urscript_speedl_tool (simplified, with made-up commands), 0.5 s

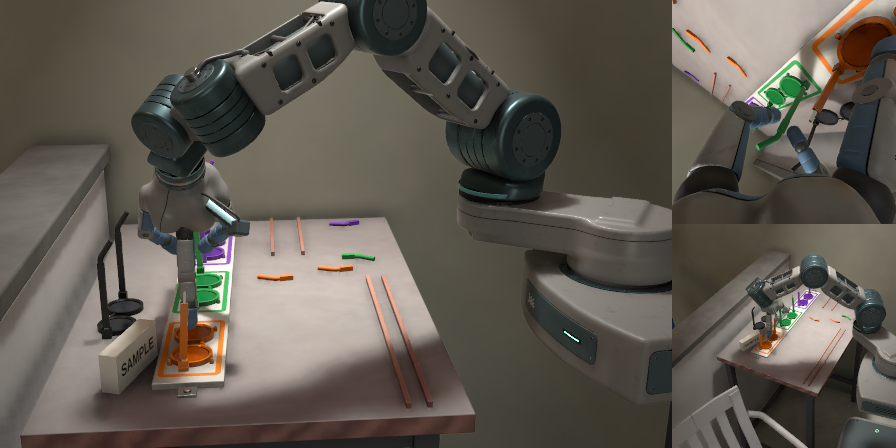R -198 389 1117, -7 79 61, -99 0 -11, 18, tips 0 -19 157, 124 0 139, 0 19 157, -123 0 139. Base. Camera 494, 0 31 95, 100 0 0

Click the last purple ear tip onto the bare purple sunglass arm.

speedl(in_tool([0.005, -0.031, -0.069, -0.51, 0.14, -0.73]), a=5)
rq_move(225)
set_thumb([0.000, 0.000, 0.000])
set_index([0.000, 0.000, 0.000])
set_middle([0.000, 0.000, 0.000])
set_ring([0.000, 0.000, 0.000])
set_base([0.000, 0.000, 0.000])
